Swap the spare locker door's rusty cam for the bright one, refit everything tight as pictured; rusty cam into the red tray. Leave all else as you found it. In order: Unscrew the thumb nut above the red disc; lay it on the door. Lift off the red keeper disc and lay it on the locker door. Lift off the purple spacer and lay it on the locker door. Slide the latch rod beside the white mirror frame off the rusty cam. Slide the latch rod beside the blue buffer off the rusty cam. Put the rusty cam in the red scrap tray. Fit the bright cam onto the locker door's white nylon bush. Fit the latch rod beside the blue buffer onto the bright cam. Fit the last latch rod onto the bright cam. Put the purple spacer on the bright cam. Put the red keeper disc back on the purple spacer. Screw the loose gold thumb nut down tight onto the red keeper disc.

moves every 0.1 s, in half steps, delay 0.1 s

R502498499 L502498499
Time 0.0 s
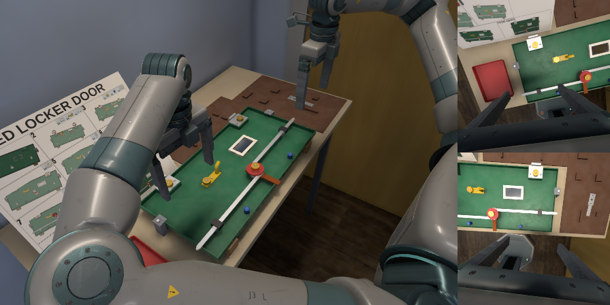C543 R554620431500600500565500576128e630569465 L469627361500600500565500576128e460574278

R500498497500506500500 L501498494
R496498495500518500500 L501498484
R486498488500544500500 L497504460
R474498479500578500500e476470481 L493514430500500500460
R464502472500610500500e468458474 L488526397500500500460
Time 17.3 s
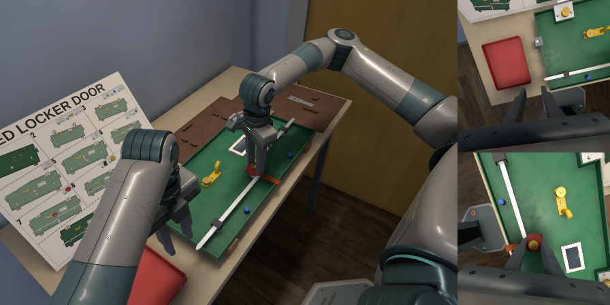C543 R511662402500600500454500589039e576596457 L465642328500600500565500576039e460589245

R504498499500650500500
R503496500500656500500e501470492
R503498500500658500500
R503498500500658500500
R502498499500658500500e502466489
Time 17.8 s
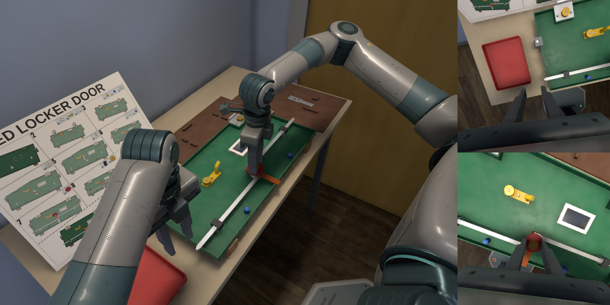C543 R511662402500600500557500582039e577589455 L465642328500600500565500576039e460589245

R503498500500658500500
R503496500501658502500
R504498499500658500500e502464486
R503498500500658500500
R502498499500660500500
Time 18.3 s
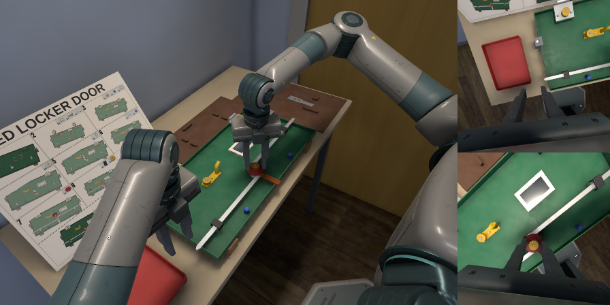C543 R511662402501600500599499490039e578581453 L465642328500600500565500576039e460589245

R503498500501662502500e503456480
R503498500501664502500
R503498500501666502500
R503498500500666500500e504452475
R503498500500666500500
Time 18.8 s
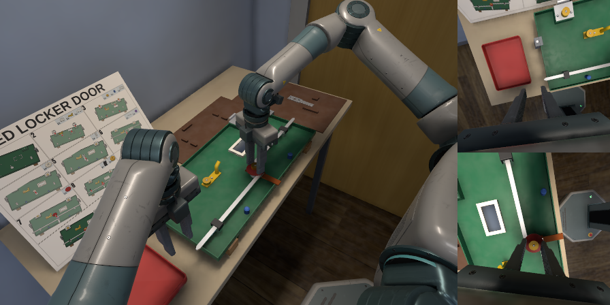C543 R511662402500600500536500407039e579573449 L465642328500600500565500576039e460589245

R503498500500666500500
R502496499501666502500
R503496500501666502500e500444460
R503498500500666500500
R503498500500666500500
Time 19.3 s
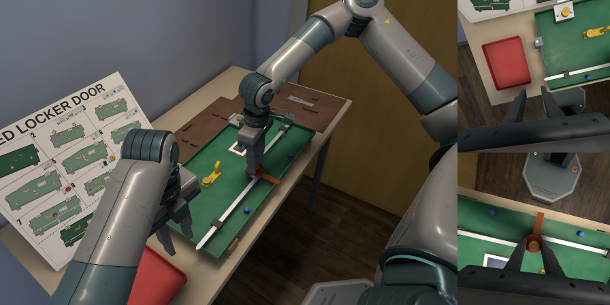C543 R511662401500600500432500427039e579562442 L465642328500600500565500576039e460589245

R503498500500666500500e494440442
R503498500501664502500
R501496502503662500500
R503496500500626500500
R501496502500578500461
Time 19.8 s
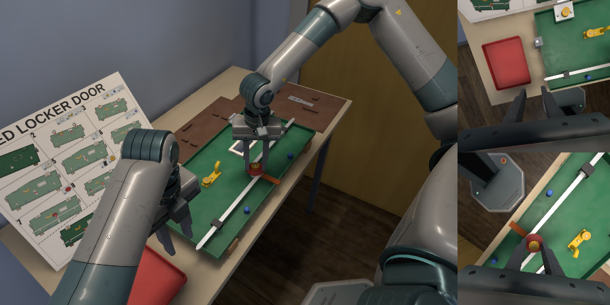C543 R511662401500600500404500529039e578550430 L465642328500600500565500576039e460589245

R502498503500536500500
hold
hold
hold
R503500500500464500500
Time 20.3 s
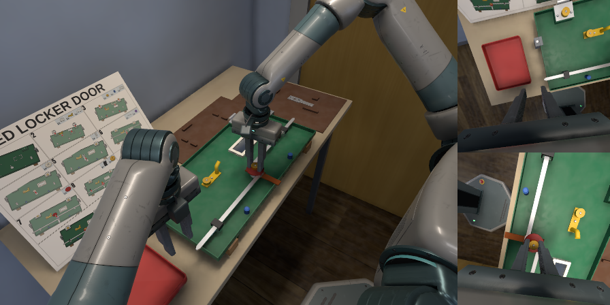C543 R511662401500600500414500551023e578548428 L465642328500600500565500576039e460589245

R503500500500416500500
R503500500500372500500
R503500500500348500500
R503500500500338500500
R503500500500334500500
